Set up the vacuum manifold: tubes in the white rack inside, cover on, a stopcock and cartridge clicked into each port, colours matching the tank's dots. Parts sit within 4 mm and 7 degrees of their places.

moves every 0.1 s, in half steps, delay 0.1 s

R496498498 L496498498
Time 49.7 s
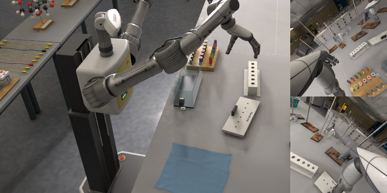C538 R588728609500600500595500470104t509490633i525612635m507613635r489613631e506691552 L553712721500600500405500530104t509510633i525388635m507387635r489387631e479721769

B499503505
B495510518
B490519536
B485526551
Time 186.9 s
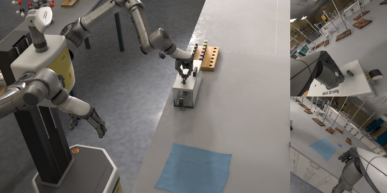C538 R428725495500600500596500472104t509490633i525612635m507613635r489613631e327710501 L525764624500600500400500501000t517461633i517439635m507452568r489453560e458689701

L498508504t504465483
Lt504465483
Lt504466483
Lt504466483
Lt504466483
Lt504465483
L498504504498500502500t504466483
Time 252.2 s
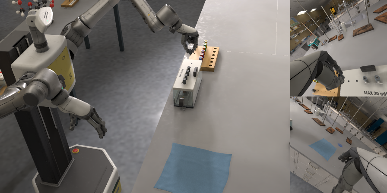C538 R428724495500600500596500472104t509490633i525612635m507613635r489613631e326710501 L536747663500600497401499484002t516464634i517440636m507451568r489454560e451687729

L519482609494508501500t502483495i503517493e477512570
L517492608494508501500t502484495e479520570
L519502611492508501500t502484495e479526568
L519512609492508501500t502484495i503516494
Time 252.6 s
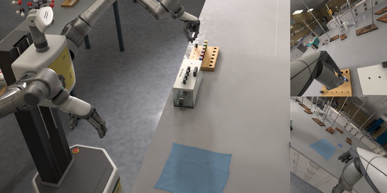C538 R428724495500600500596500472104t509490633i525612635m507613635r489613631e326710501 L540745686498600492401498490003t516464634i517440636m507451568r489454560e445690745

L517522608492508501500
L517530604494508501500
L517538602494506501500e487532543
L516548594494506499500e490530535
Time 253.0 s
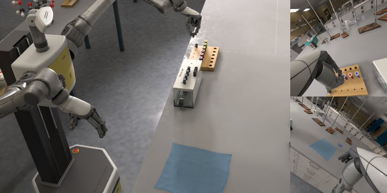C538 R429724496500600500596500472104t509490633i525612635m507613635r489613631e326710501 L544752708496599487400496496003t516464634i518440636m507451568r489454560e442697757

L513556588494506499500e493534531
L512568580496504500500e499536524
L511578568496504500500e504536517
L507586549t502485495e511534509
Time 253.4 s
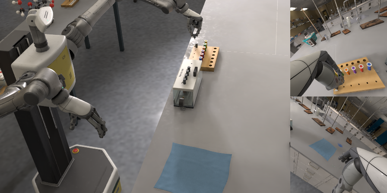C538 R428724496500600500596500472104t509490633i525612635m507613635r489613631e326710501 L547764723496599484400496500003t516464634i518440636m507451568r489454560e440703762

L503586532t502485495e514532505
L500568518500500500500t502485495e514524499
L497548506t502485495
L498522500
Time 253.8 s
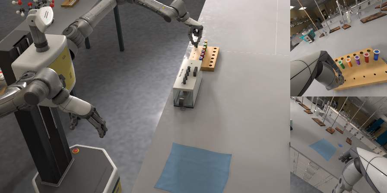C538 R429724496500600500596500472104t509490633i525612635m507613635r489613631e326710501 L548782729495598483400495501003t516464634i518440636m507451568r489454560e442710764

L498506500
hold
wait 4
L498496498
hold
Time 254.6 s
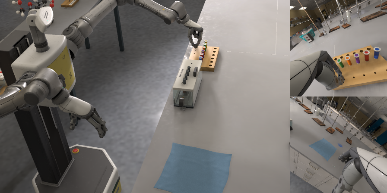C538 R429724496500600500596500472104t509490633i525612635m507613635r489613631e326710501 L548782729495598483400495501003t516464634i518440636m507451568r489454560e442710764

hold
hold
L498506498500500504500
L500512496501500506500
L500512498
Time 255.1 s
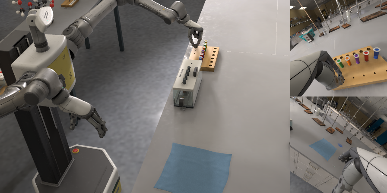C538 R428724496500600500596500472104t509490633i525612635m507613635r489613631e326710501 L548783728494598483400494501003t516464634i518440636m507451568r489454560e443710763

L498508500500500502500
L496506502
L498506502
L498506502
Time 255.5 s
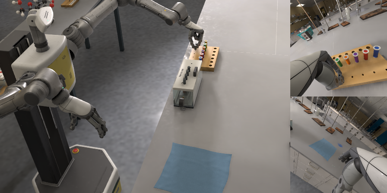C538 R429724496500600500596500472104t509490633i525612635m507613635r489613631e326710501 L548785728492598484400492501003t516464634i518440636m507451568r489454560e444711762

hold
L498508502
hold
hold
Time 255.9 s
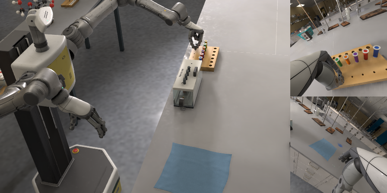C538 R428724496500600500596500472104t509490633i525612635m507613635r489613631e326710501 L548785728492598483400492501003t516464634i518440636m507451568r489454560e444711762

L498500502
L498496502
L500496504
hold
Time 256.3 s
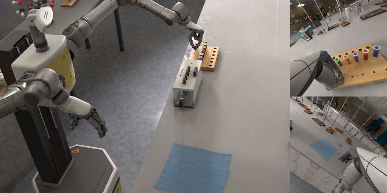C538 R429725496500600500596500472104t509490633i525612635m507613635r489613631e326710501 L549785728492598484400492501003t516464634i518440636m507451568r489454560e444711762

L498498504
L498500502
L498502502
L498502500
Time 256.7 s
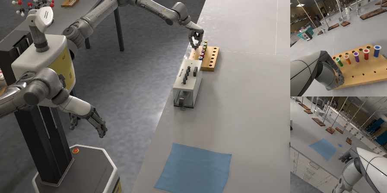C538 R428724496500600500596500472104t509490633i525612635m507613635r489613631e326710501 L549785728492598484400492501003t516464634i518440636m507451568r489454560e444711762

L498502500
L498502500
hold
L498500502
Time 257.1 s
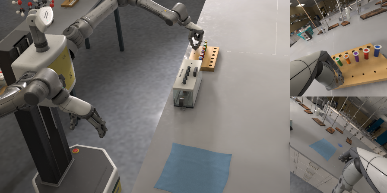C538 R429724496500600500596500472104t509490633i525612635m507613635r489613631e326710501 L549786728492598484400492501003t516464634i518440636m507451568r489454560e444712762

hold
hold
hold
L498500500
L498504500
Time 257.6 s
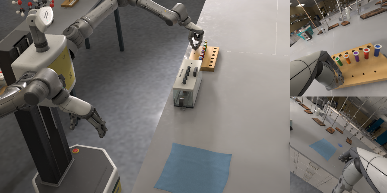C538 R429724496500600500596500472104t509490633i525612635m507613635r489613631e326710501 L549787728492598484400492501003t516464634i518440636m507451568r489454560e445712762

L498506500
L498504502
L496502502
hold
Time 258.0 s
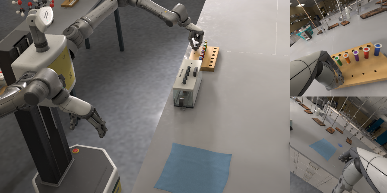C538 R429724496500600500596500472104t509490633i525612635m507613635r489613631e326710501 L549787728492598484400492501003t516464634i518440636m507451568r489454560e445712762

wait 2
Lt502492498i501508497
L498498500t500499500i500501500
Lt500501500i500499500
hold
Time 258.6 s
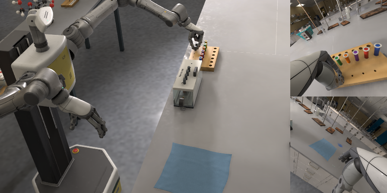C538 R429724496500600500596500472104t509490633i525612635m507613635r489613631e326710501 L549787728492598484400492501004t516465634i518439636m507451568r489454560e445712762

Lt500501500i500499500
Lt500501500i500499500
L498498502t499505500i499495500m500500501r500500501
L498494502t499507500i499491499m500499504r500502505
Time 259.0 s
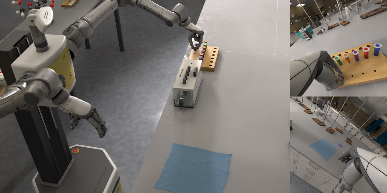C538 R429724496500600500596500472104t509490633i525612635m507613635r489613631e326710501 L549787728492598484400492501006t516467634i518438636m507451568r489454560e445712762

L500476502t499507500i499493500m500502507r500503507
L500456504502502498500t500502500i499496500m500504506r500503507
L500446516511504495500t500498500m500502506r500501506e492480497
L501452528517506492500t501496500m500500505e492480499
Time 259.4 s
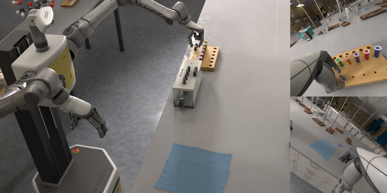C538 R429724496500600500596500472104t509490633i525612635m507613635r489613631e326710501 L549782729493599485400493502015t515473634i517430636m507454575r489457568e443710763

L503488532519506488500r500500503
L503528532519506488500
L502544522513504493500t500499500m500500502
L501538510
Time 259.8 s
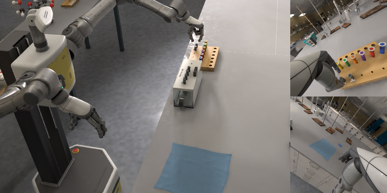C538 R428724496500600500596500472104t509490633i525612635m507613635r489613631e326710501 L550782736500600499400500505012t515469634i516430636m507453579r489457571e442710764

L498522502
hold
hold
hold
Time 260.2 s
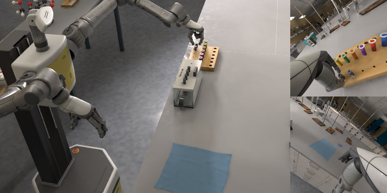C538 R429724496500600500596500472104t509490633i525612635m507613635r489613631e326710501 L550786737500600500400500506011t515469634i516430636m507453580r489457571e442711764

hold
hold
L498502500t500497500i500505499
Lt501496500i501507500
Lt501496500
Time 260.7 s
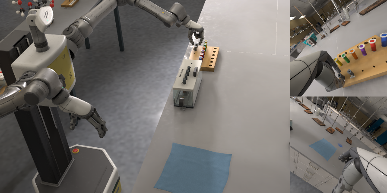C538 R429724496500600500596500472104t509490633i525612635m507613635r489613631e326710501 L550786737500600500400500506010t515469634i516431636m507453580r489457571e442711764

Lt501496500i501505500
Lt500496500i500506500
L498500502t500499500i500503500
Lt500496499i501507498m499500499r500500499
